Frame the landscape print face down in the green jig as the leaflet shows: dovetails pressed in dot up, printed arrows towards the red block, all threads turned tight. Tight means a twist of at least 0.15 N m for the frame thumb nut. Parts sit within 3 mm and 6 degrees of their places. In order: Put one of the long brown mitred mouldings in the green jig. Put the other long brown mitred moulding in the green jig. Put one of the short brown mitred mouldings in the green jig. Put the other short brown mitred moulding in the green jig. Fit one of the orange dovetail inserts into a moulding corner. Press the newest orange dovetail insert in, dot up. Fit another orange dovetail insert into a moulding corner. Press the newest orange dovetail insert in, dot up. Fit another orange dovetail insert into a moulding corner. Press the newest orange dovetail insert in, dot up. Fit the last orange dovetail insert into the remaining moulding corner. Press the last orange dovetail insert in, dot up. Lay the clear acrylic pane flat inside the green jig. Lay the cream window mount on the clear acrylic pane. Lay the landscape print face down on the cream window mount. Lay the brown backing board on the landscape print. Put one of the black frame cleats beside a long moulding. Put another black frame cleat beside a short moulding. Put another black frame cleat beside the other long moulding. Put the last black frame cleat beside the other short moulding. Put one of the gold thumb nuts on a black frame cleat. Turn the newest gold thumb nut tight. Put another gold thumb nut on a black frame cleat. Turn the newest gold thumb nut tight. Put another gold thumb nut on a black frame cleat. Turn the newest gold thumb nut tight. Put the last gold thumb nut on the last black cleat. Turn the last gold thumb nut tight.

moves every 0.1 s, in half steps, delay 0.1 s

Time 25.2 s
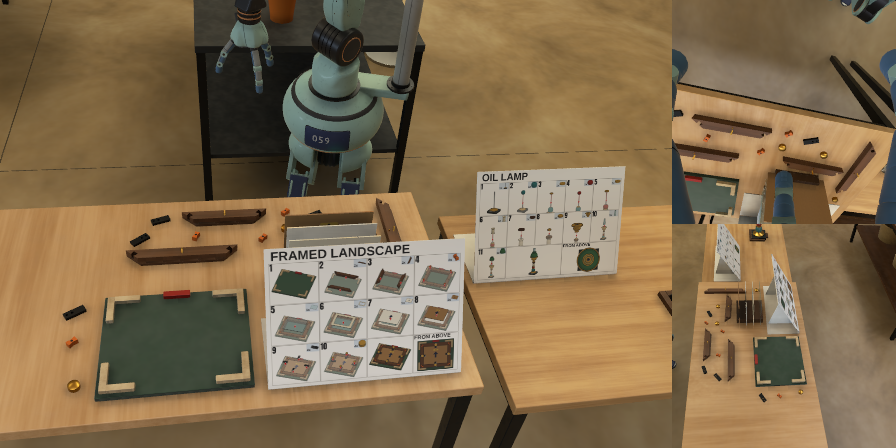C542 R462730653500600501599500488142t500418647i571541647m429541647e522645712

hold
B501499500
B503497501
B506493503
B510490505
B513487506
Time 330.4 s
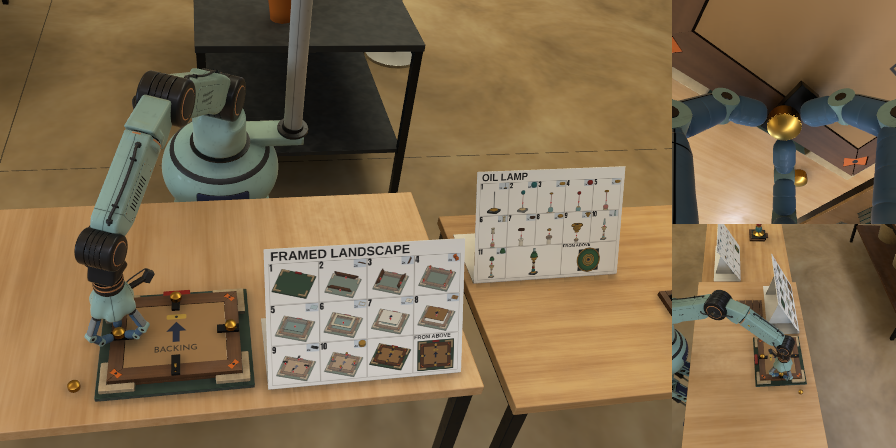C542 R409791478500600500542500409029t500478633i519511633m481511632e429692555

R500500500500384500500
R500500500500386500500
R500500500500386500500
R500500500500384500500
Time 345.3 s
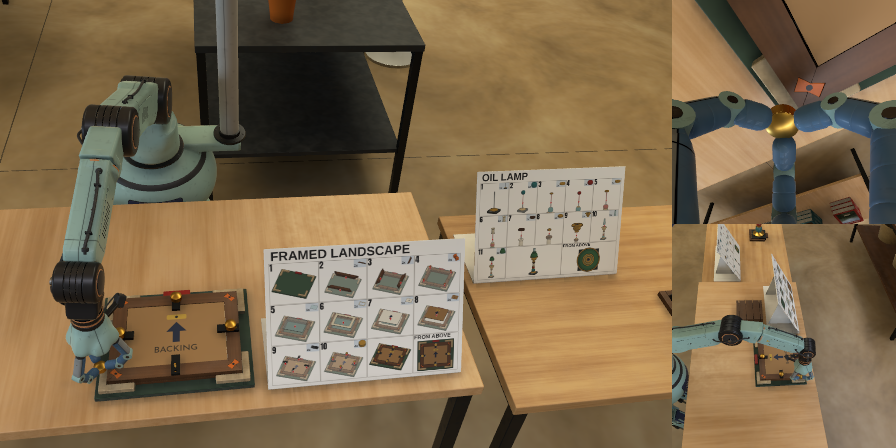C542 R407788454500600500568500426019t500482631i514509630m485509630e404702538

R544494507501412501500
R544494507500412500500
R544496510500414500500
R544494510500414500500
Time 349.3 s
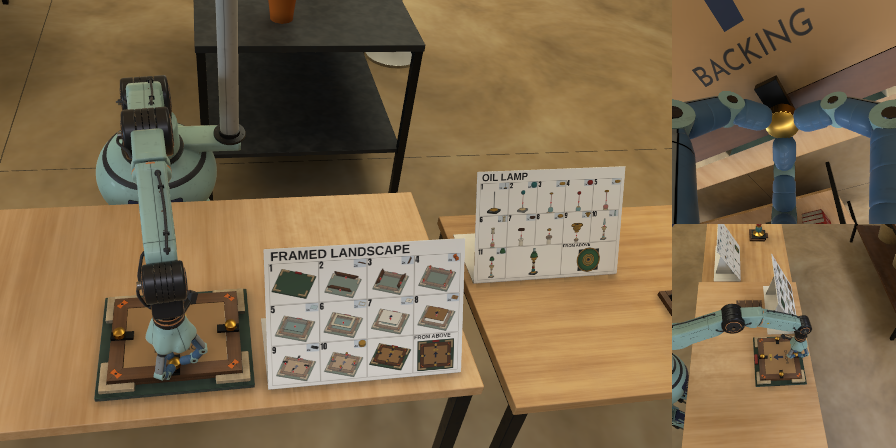C542 R442790460500600502559502420019t500482631i515508630m486509630e421703540

R500500500500614500500
R500500500499616499500
R500500500499614499500
R500500500500614500500
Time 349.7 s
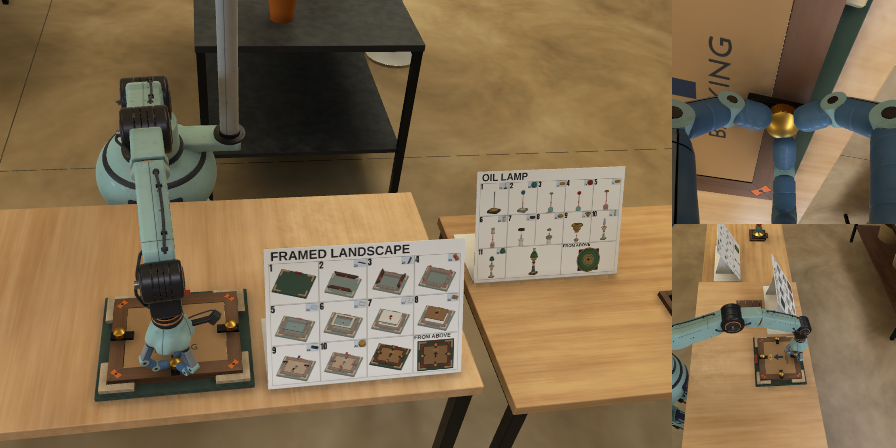C542 R442790460501600501477501403019t500482631i515508630m486509630e420702540

R500500500500614500500
R500500500500614500500
R500500500500616500500
R500500500500614500500
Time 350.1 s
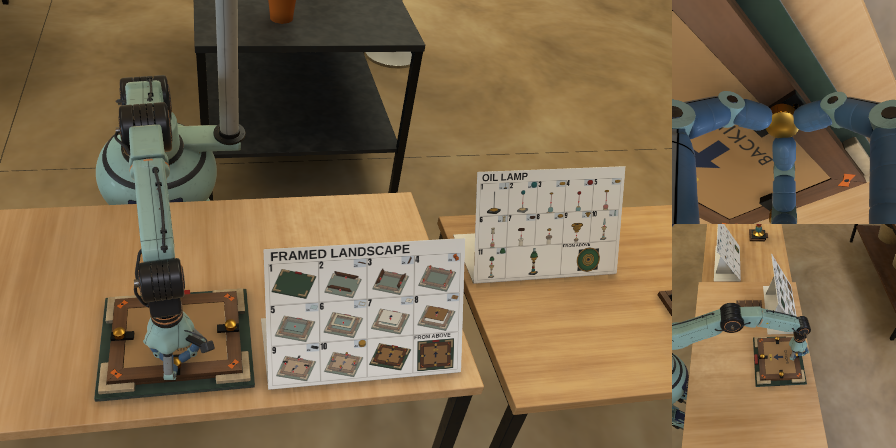C542 R441791460501600500411501455019t500482631i514508630m486509630e420701540

R500500500500616500500
R500500500500614500500
R500500500499614501500
R500500500499612501500t500510494i484491487m515491489
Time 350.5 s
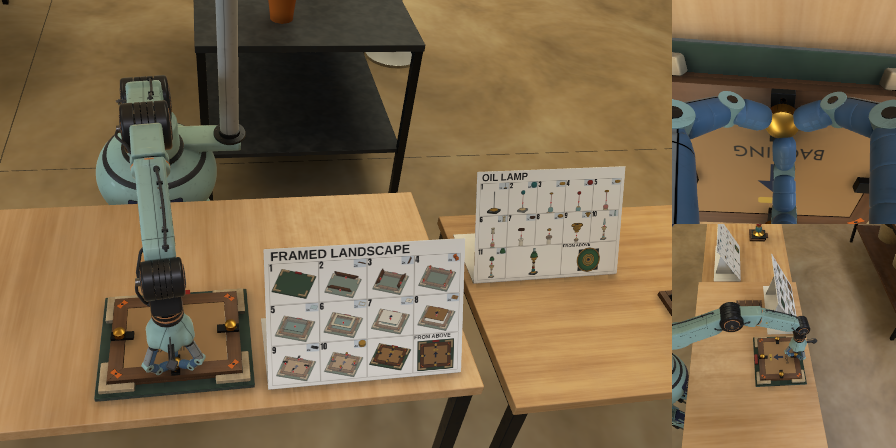C542 R441791460500600499408501539019t500482631i514508630m486509630e420700541

R500500500500590500500t500504498i494497496m506497497
R500500500500560500500t500499500i501500500m499500500
R500500500500510500500t500497500i503502500m497502500
R500502500501462501500t500497500
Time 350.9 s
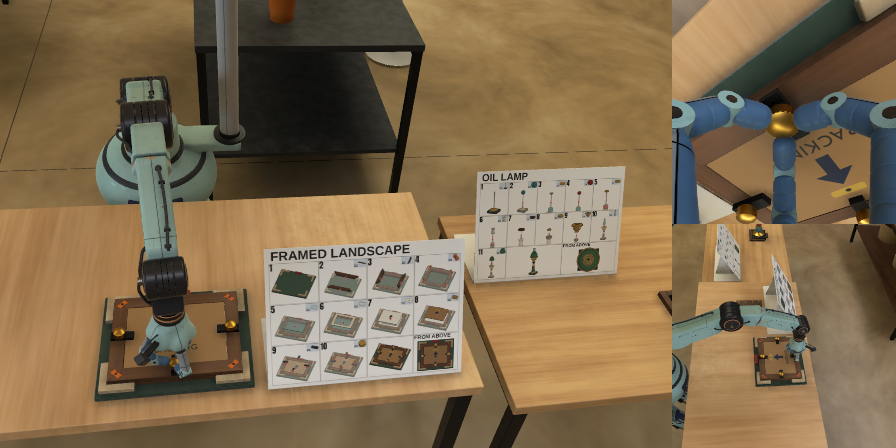C542 R441790460499600499444501583020t500481631i515508631m485509631e421700541

R500502500501422501500
R501500499501396501500
R500498500501386501500i501501501m499500501
R500500500501384501500t500499501i502501501m498501501
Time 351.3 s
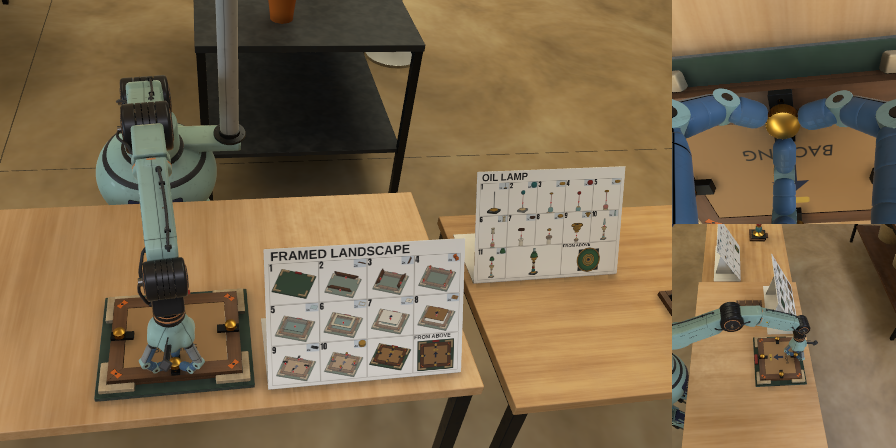C542 R441790460499600499406499534025t500478631i517510631m483510631e421701541

R500500500501384501500
R500500500500386500500i502501501m498501501
R500500500500384500500t500500501
R500500500501384501500
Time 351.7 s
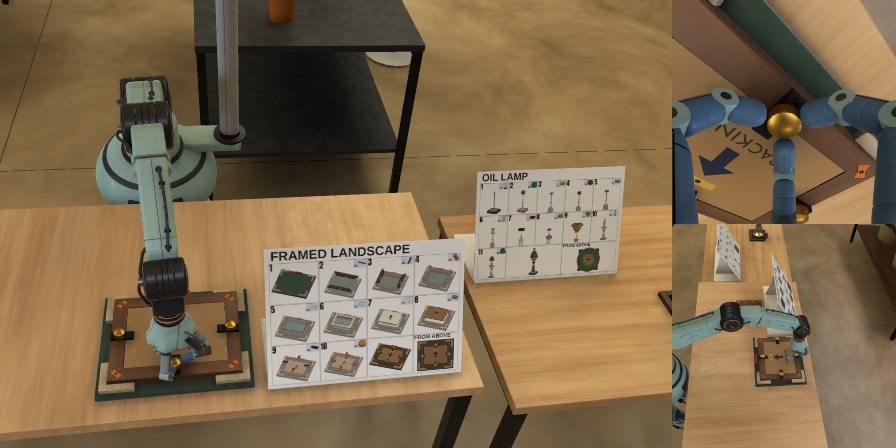C542 R441791460499600499414499449029t500477632i519511632m481511632e421701541

R500500500501386501500
R500500500501384501500
R500500500501384501500
R501500499501386501500
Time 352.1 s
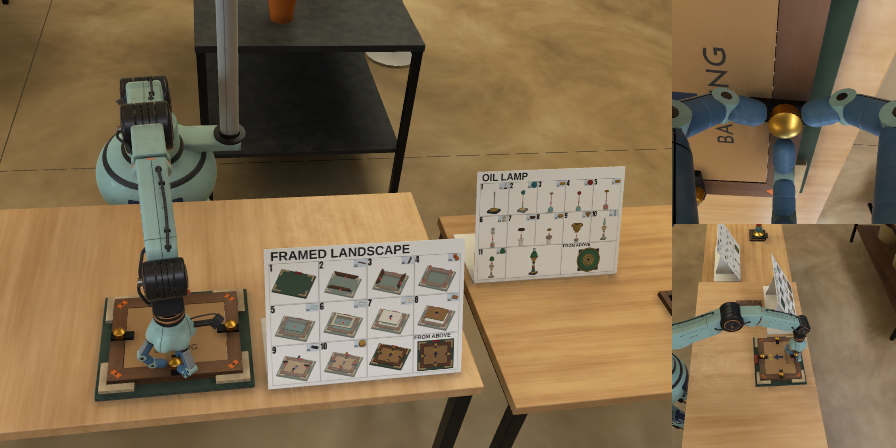C542 R441790460499600500485499401029t500477633i520511632m480511632e421701541

R500500500501384501500
R500502500501384501500
R500500500501386499500
R500500500501386499500
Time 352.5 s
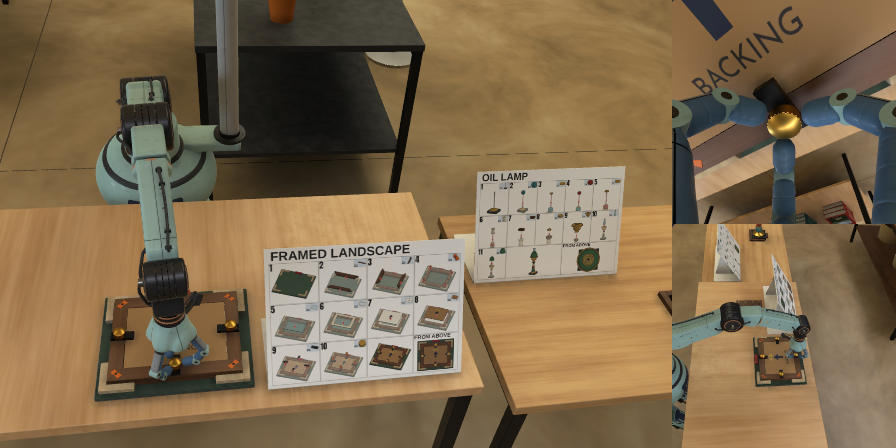C542 R442791460499600500566500425029t500477633i520511632m480511632e421701541

R500500500501384501500
R500500500500384503500
R500500500500384500500
R500500500500384500500
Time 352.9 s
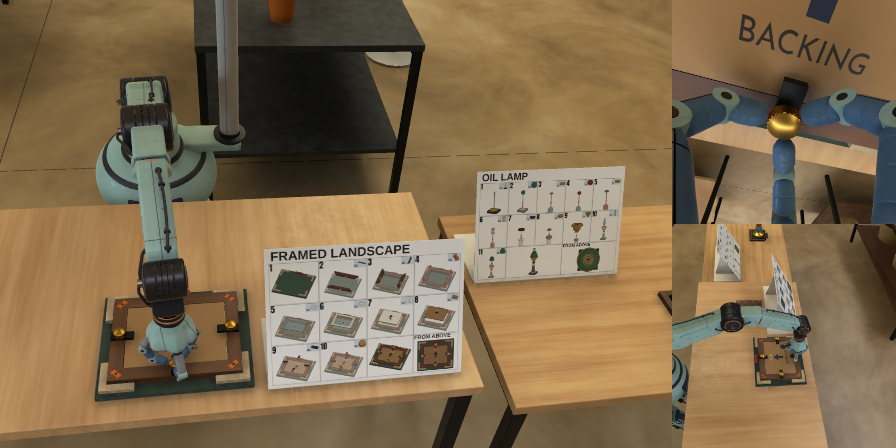C542 R442790460499600500600501504029t500477633i520511632m480511632e421701540

R500502500500386500500
R500500500500384500500
R500500500500386500500
R500500500500390500500t500505500i496498501m504498501
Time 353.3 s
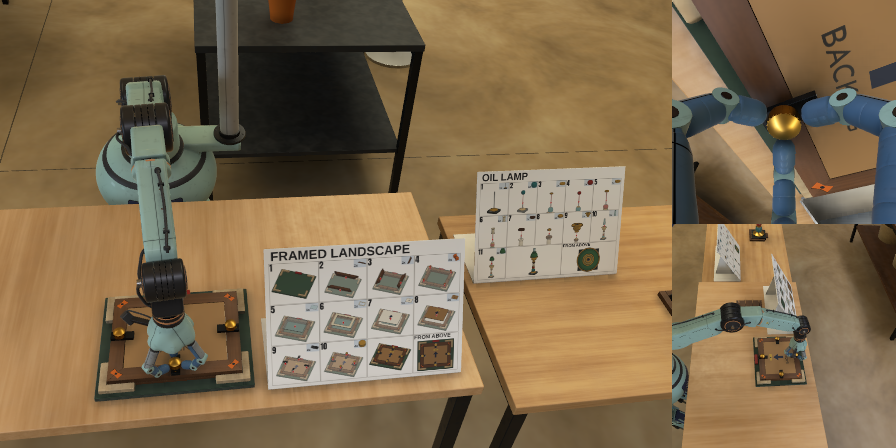C542 R442791460500600500561500579029t500477633i520511632m480511632e421701540

R500500500500408500500
R500500500500434500500t500505500i496498500m504498500
R500500500500464500500t500501499i498499498m502499498
Rt500505496i493496494m508496494
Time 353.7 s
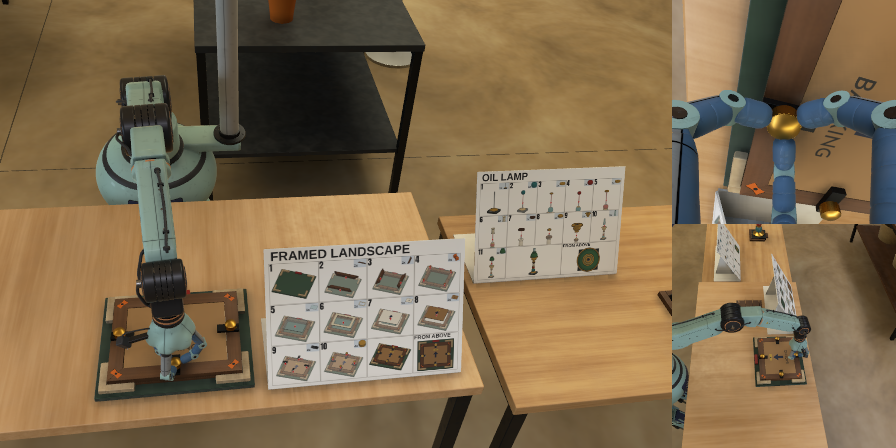C542 R442791460500600501505499600022t500482633i516510633m483510633e421702540

Rt500509494i488492491m513493491
Rt500509494m513493491
Rm512494492
Rt500508495i490494493m511494493
Ri491494494m510494494
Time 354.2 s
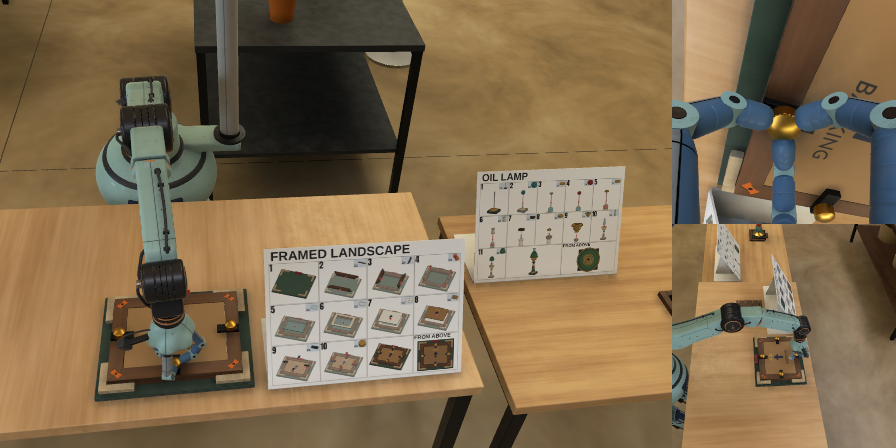C542 R442791460500600501503499600019t500483632i515509631m485509631e421702540

R500496500t500507496m510495494
Rt500506496i492495495m509495494
hold
R500498500i493495495m508496495
Rt500505496
R500498500500508500500t500505497i493495496m507496496
R500498500500524500500
R500498500500552500500
